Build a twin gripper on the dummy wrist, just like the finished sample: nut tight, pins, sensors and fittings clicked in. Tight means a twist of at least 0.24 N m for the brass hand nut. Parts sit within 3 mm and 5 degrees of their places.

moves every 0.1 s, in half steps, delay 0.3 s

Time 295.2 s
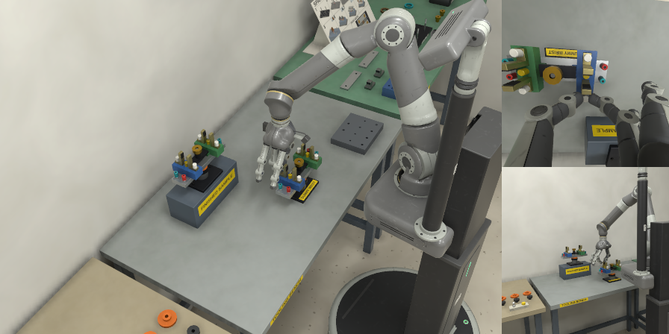C544 R503833601498600496447496415007t500484675i530605672m500514678r470595676e583706594

hold
R500502500t500525488m500460477
R500506500t500526487m500459475
R500508500
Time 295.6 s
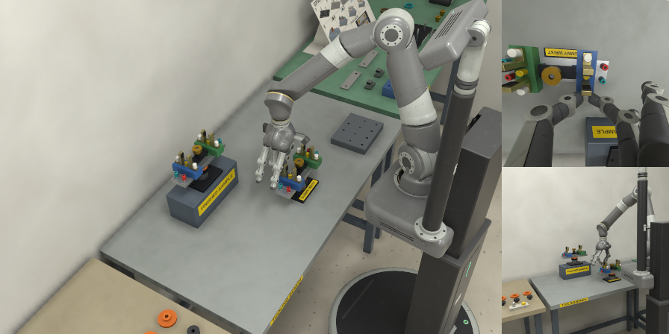C544 R503834601498600496447496415007t500484675i530605672m500514678r470595676e582706594

R502510501
R502512501m500458475
R500514500
R500512500
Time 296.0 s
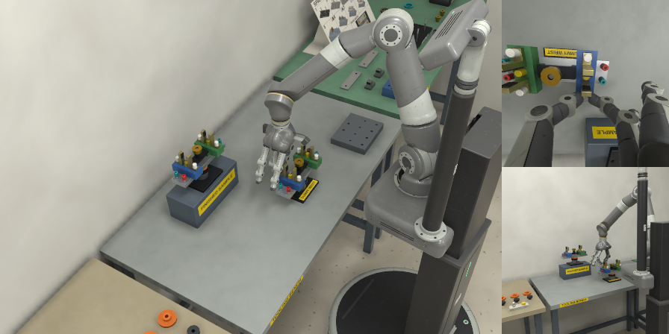C544 R503835601498600496447496415007t500484675i530605672m500514677r470595676e582706595

R502512501
R502516501
R500518500
R500520500
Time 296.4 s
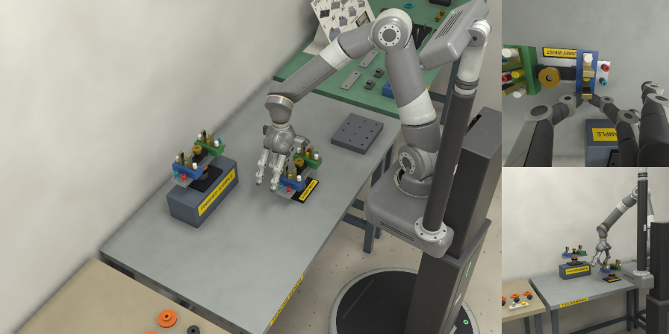C544 R503837601498600496447496415007t500485675i530605672m500514677r470595676e581707595

R500516500
R500516500
hold
hold
